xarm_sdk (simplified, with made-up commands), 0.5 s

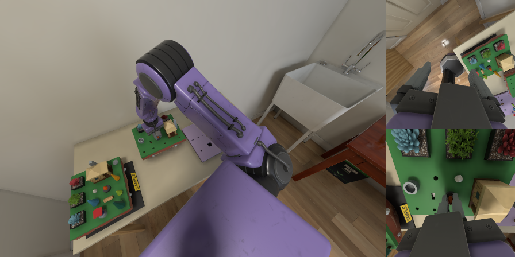R 527 -198 115, 1 0 -100, -6 -100 0, 13. L 399 390 342, 0 0 -100, 50 -87 0, 94. Base. Head -45 53. Camera 100 -52 717, 42 -43 -80, -71 -70 0
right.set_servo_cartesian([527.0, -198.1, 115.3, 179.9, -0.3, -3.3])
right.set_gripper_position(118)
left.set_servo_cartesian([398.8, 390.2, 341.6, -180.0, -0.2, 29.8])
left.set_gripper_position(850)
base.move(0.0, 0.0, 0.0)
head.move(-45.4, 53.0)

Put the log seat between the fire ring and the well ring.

right.set_servo_cartesian([527.8, -198.6, 115.2, 179.9, -0.3, -3.3])
right.set_gripper_position(235)
left.set_servo_cartesian([400.2, 389.6, 341.5, -179.9, -0.1, 29.8])
